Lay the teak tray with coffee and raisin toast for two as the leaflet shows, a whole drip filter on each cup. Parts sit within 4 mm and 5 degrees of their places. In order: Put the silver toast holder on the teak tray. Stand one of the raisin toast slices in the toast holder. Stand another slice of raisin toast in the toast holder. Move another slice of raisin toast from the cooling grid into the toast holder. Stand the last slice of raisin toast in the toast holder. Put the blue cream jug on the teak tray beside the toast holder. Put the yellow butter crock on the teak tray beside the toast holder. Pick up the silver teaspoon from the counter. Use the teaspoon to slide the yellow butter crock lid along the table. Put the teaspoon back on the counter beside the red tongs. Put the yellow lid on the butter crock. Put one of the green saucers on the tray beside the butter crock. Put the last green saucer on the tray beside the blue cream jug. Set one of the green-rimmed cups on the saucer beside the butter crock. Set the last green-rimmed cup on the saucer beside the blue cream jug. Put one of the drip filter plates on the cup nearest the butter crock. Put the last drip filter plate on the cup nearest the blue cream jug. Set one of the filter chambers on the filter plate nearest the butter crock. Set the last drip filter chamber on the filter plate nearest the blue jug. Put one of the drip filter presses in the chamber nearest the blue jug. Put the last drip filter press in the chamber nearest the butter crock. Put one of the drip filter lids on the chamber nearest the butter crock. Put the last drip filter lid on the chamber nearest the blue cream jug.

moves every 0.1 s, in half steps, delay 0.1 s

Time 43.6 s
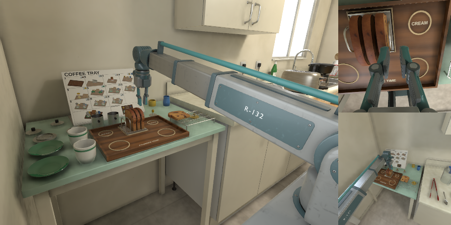C519 R468564474498599515586494551016e484513446

R575524582521530427524
R571534577522530423500
R567548570522530423500
R560562564520528423500
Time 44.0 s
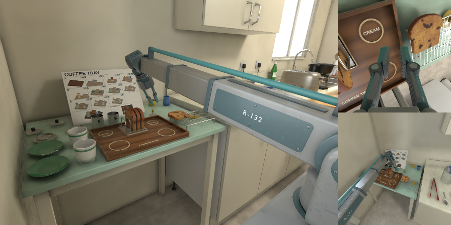C519 R481568488541588522582453534019e473520456

R550566552517524433500
R537562540513518447500
R523546524509512465500
R512526511
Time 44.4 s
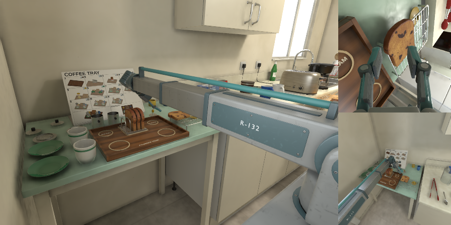C519 R490577497573565521563424518040e463542466

hold
hold
R500502500
hold
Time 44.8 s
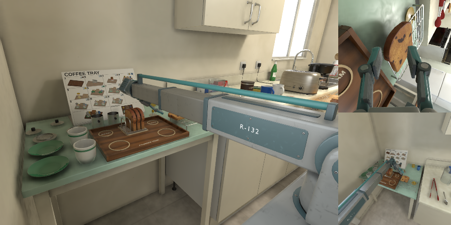C519 R492581499580556520554417513040e462549468

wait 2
R514512504
R528526507
R542536511
R544538512
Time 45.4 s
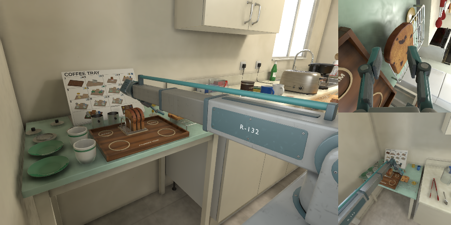C519 R494583500580556520554417513040e463550469

R537532510
R525524506
R514514504
hold
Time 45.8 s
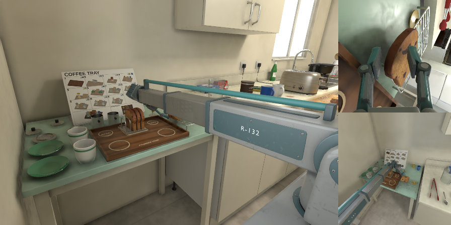C519 R501589502580556520554417513040e469555470

hold
R500500500500500500488
hold
hold
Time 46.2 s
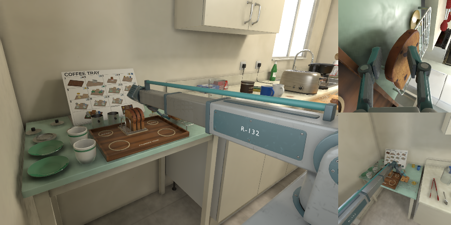C519 R502590502580556520554417513040e470556470

hold
R500498500500500500492
R502490499
R503482501498500501490
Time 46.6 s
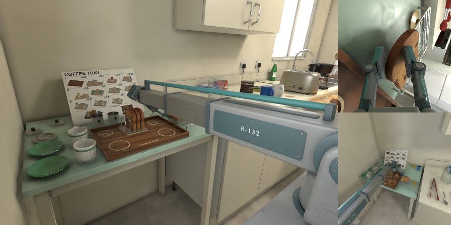C519 R501590502581555520554417513029e470556470

R505474502
R507472502499500503490
R507470502
R509470501
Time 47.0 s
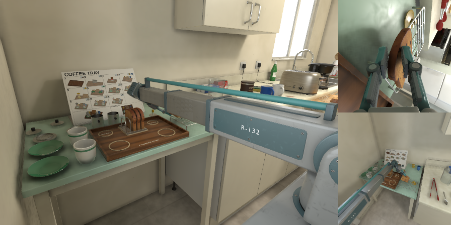C519 R502585502581555520554417514020e470552470

R510470503
R511470502500500500496
R511472502
R514472504500500500495
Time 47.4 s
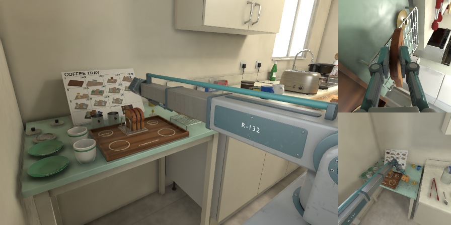C519 R504580502580556520554417514015e472547470

R514472504
R514474504
R509482501
R504492501500500500497
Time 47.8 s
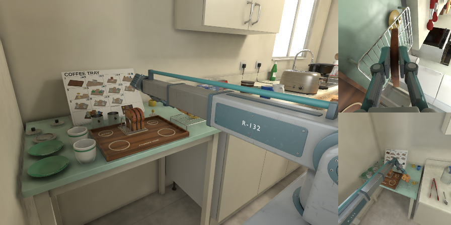C519 R506575503580556520554417514012e474543471

hold
hold
R498482501
R495460498503498503500
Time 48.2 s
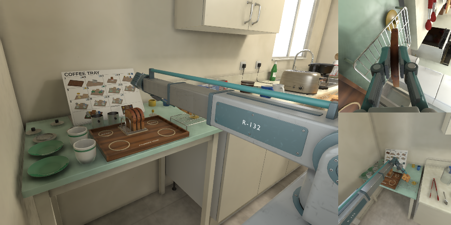C519 R507574503580556520554417514012e475542471

R485428488513488512500
R473406478521478522500
R455390461531468534500
R440388449539462544500
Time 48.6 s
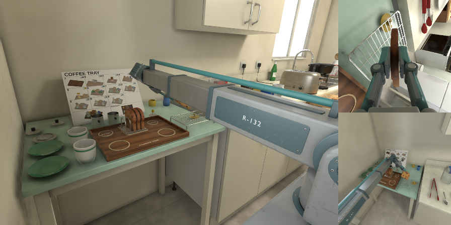C519 R503562501573561531560421512012e476532465

R427400437541458551500
R418416429541454558500
R415434426540454560500
R410448424538452561500
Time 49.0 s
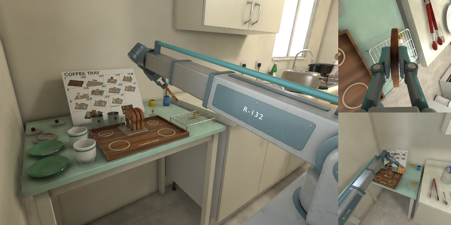C519 R491545490541567561579440513012e481513440

R406462419536452561500
R403474415534452562500
R399486410531452565500
R395498405529450564500
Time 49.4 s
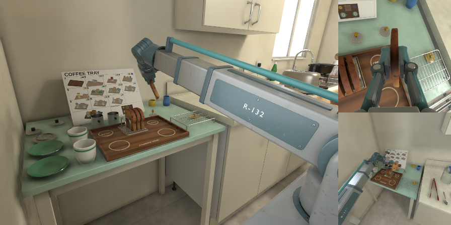C519 R474538476497559581591467527012e491510415

R396520403526452561500
R402538407521456554500
R423546425515466542500
R446544449508476529500
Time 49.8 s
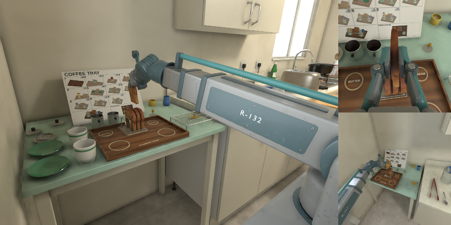C519 R457542460458538582587493548012e498522397

R471530472503486516500
hold
R497506497
hold
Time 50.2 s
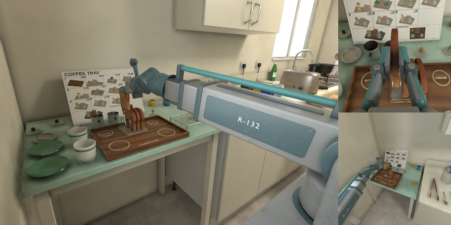C519 R452546455448532579584500555012e499531393

hold
hold
R497520499502498495500
R495540498506498492500
R495562498
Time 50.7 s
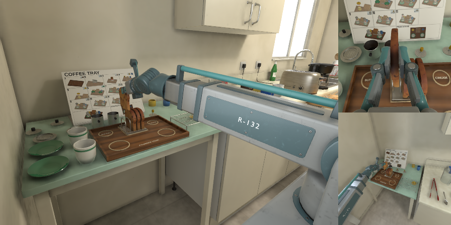C519 R452547455448532579583499555012e499531393

R497574499
R500582500
R500584500
R500582500
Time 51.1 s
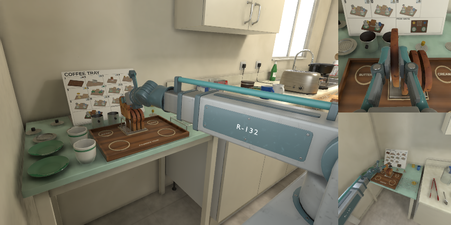C519 R451557455448532579583496556012e499541392

R500576500
R500560500
R500540500
R499520498
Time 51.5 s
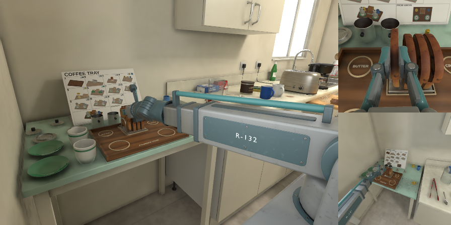C519 R451571455448531579583496556012e499552393

hold
hold
R500504500
hold
hold
R500500500500500500500
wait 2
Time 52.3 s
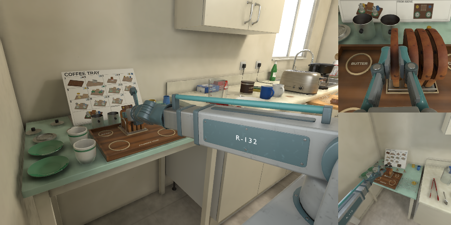C519 R451575455448531579583496556012e499554392

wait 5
R500500500500500500504
hold
hold
hold
R501498497
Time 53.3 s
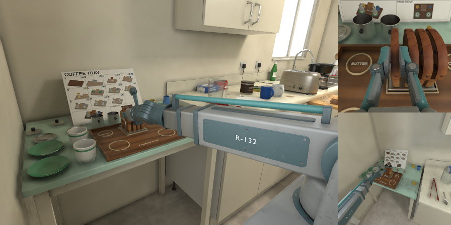C519 R451574455448531579583496556016e499554392

R507484489
R513468483497500499500
R517460483
R519458500
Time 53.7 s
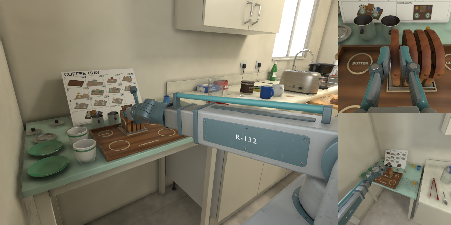C519 R452572453448531579583496556016e500552391

R525452534
R531444572
R539448605
R544460626
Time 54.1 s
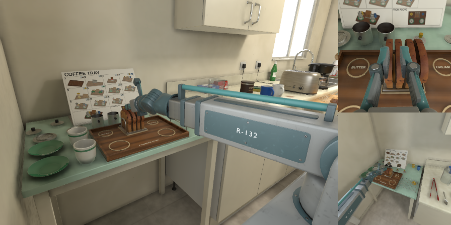C519 R456564457448533579583496556016e503545394

R546474638496502499500
R550486643490504497500
R551496645483506495500
R550502643476510493500
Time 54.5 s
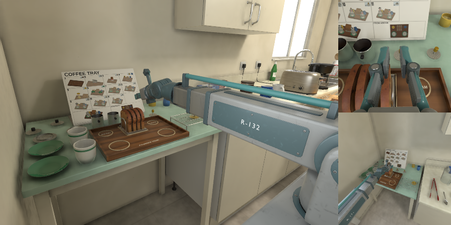C519 R464558480449535579583497555016e508539415

R548508644470512492500
R548512644464516489540
R548516644462518488540
R550520643459520487540
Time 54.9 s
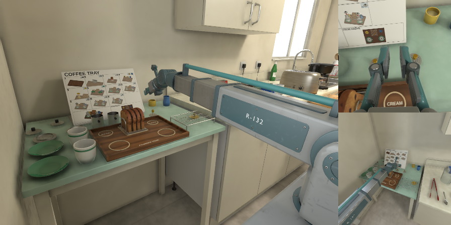C519 R473559505456550574586502550016e510533441

R550522642459520485540
R549522640456522484537
R549526640458522483500
R549528640460524482500
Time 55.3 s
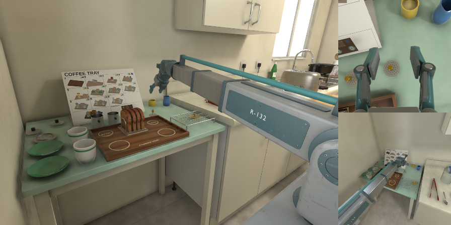C519 R481563530469571564592505539056e509525471

R549532640462522483500
R547532640465522485500
R545536635469520485500
R542536625475518488500
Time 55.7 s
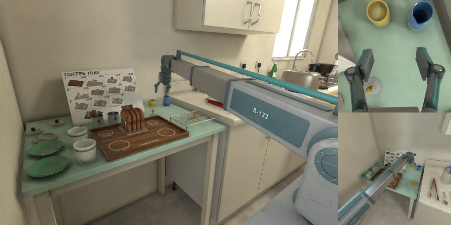C519 R490568555484586548597504525066e508522504

R534530598482512491500
R524522570487508494500
R515512537
hold
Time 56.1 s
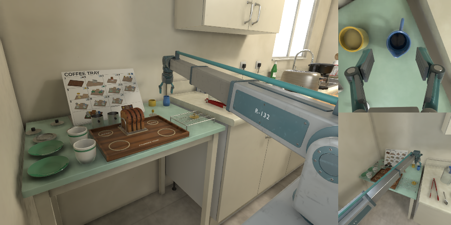C519 R496574573493592538599501516066e508523528

hold
hold
R496516501
R496534506
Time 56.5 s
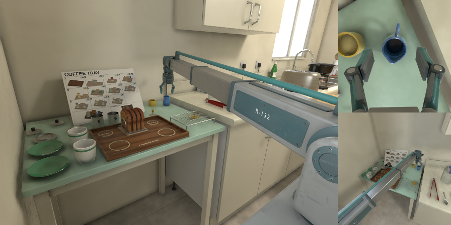C519 R497575575494593537599500516066e508524531

R496548508
R497550510
R498544507
R499532504
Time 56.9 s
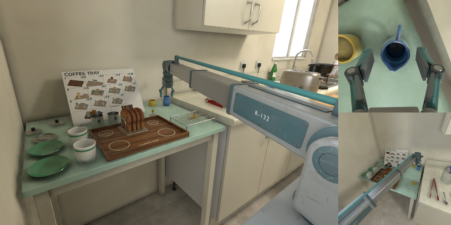C519 R496582576494593537599500516066e508530532

hold
R501506502
hold
R500502500500500500467
hold
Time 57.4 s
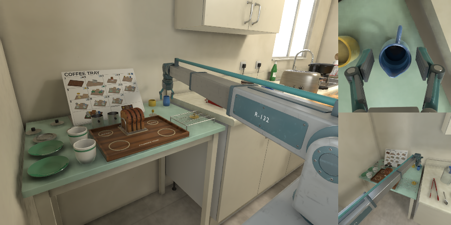C519 R496585577494593537599500516066e508533532

hold
hold
hold
hold
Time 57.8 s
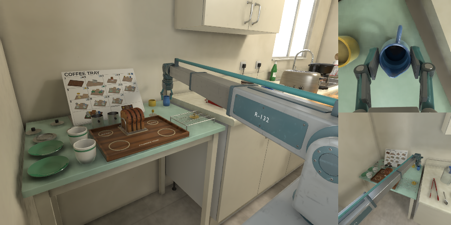C519 R496586577494593537599500516046e508534532

hold
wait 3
R500484500
R499470496
R495454472500506500500
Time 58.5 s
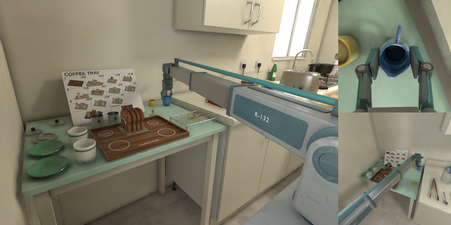C519 R496585577494593537599500516045e508533532

R488448443500514500500
R482450405502524499500
R476456377502534499500
R472466359500542500500
